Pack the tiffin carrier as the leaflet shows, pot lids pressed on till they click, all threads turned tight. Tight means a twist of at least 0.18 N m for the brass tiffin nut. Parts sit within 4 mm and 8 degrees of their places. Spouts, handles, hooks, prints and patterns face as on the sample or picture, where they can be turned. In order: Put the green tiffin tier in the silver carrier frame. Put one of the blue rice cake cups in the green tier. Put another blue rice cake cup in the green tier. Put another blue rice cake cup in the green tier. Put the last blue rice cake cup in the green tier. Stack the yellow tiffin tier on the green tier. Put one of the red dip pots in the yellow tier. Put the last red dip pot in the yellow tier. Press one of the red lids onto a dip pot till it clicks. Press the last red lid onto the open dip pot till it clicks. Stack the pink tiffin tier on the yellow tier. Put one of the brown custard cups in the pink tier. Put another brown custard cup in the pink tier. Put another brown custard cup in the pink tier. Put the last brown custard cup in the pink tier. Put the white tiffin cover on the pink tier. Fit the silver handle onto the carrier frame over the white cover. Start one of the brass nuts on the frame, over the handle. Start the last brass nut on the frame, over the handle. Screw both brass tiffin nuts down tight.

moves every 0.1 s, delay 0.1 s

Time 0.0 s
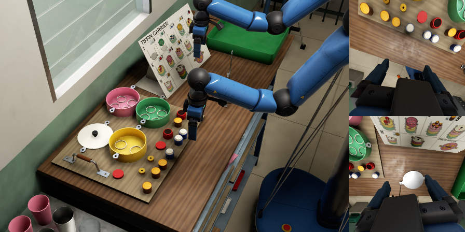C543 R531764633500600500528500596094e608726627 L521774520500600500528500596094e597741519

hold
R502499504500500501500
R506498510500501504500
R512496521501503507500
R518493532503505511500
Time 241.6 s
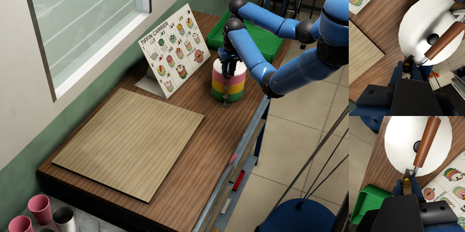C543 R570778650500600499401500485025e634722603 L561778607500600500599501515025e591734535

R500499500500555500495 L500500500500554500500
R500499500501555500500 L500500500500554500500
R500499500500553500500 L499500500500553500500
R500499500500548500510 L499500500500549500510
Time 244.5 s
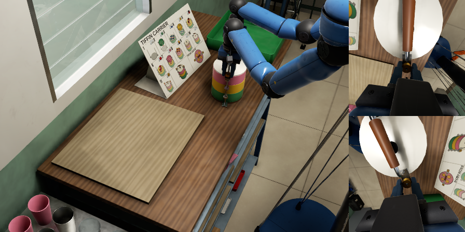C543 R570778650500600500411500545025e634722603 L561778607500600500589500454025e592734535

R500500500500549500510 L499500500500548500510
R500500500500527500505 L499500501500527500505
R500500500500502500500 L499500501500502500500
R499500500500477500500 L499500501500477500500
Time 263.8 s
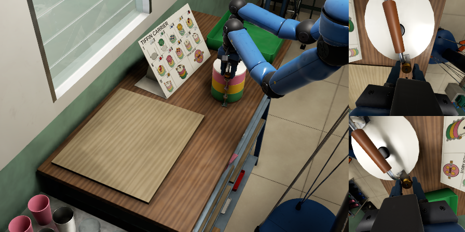C543 R570779650500600499412500547030e634722603 L561779607500600500588500453030e591734535

R500500500500450500500 L500499500500450500500
R500499500500449500500 L500499499500450500500
R500499500500450500500 L500500499500451500500
R500500500500455500500 L500501500500455500500
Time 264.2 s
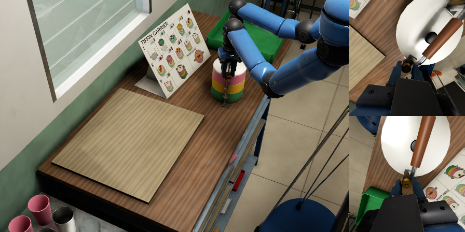C543 R570779650501600500404500472030e634722603 L561779607500600500596500528030e591734535

R500500500500473500500 L500500500500473500500
R500500500500491501500 L500499500500491500500
hold
R501500500500500500470 L501500500500500500470
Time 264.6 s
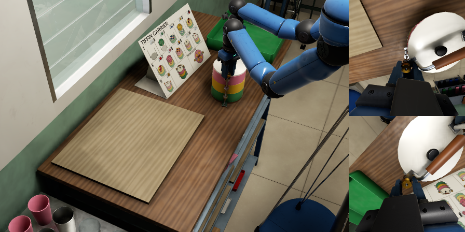C543 R570779650500600500419500442030e634722603 L560779607500600500581500558030e591734535

hold
hold
hold
hold
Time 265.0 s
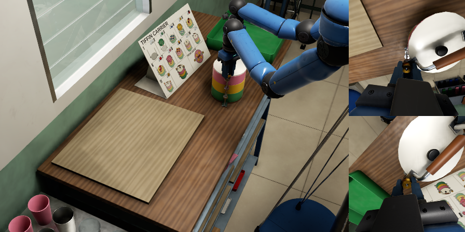C543 R570779650500600500419500442025e634722603 L560779607500600500581500558025e591734535

hold
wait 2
R500500500500523500500 L501500501500524500500
R500500500500547500500 L501500501500547500500
R500500500500555500500 L501500501500555500500
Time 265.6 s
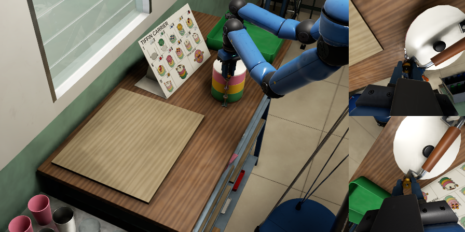C543 R570779650500600500407500463025e634722603 L560779607500600499593500537025e591734535

R500500500500552500500 L501500500500553499500
R500500500500500500500 L500500500500500500500
hold
hold
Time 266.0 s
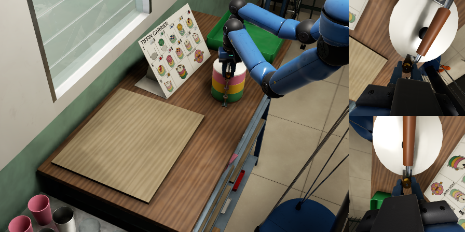C543 R570779651500600500400500495024e634722603 L561779607500600499600500506026e591734535

hold
hold
R500500500500502500500
R500500500500518500500
R500500500500532500500
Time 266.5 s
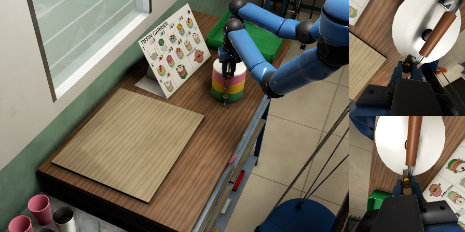C543 R570779651500600500400500499024e634722603 L561779607500600500600500507025e591734535

R500500500500524500500
R500500500500510500500
hold
hold
